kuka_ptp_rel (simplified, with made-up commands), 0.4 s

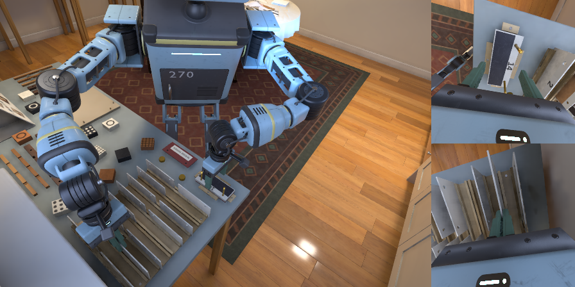R joints 112 29 -103 55 -75 59 -22, 692 -233 70, 22 25 -94, 70 -71 -3, 2. L joints 107 22 -97 98 81 -80 -58, 471 55 47, 1 -2 -100, 70 -71 2, 73. Torso joints 424. Base. Camera 993 -70 767, -69 14 -71, 12 99 8

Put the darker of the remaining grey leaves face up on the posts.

R: PTP_REL {A1 3.31, A2 2.32, A3 2.23, A4 4.29, A5 10.07, A6 7.54, A7 2.26}
R: GRIP(0.3)
L: PTP_REL {A1 2.75, A2 5.91, A3 3.04, A4 12.10, A5 -9.83, A6 9.92, A7 7.59}
SET_torso({t1 -1.2})
